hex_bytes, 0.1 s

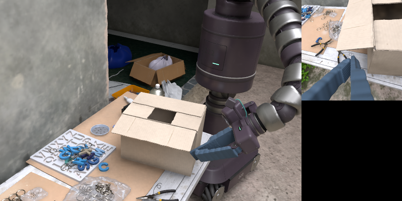R 167 554 687, -74 66 8, 11 0 99, 0. Camera 689, 2 48 88, 100 -5 0

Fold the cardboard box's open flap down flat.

8168028827FE800801FFF
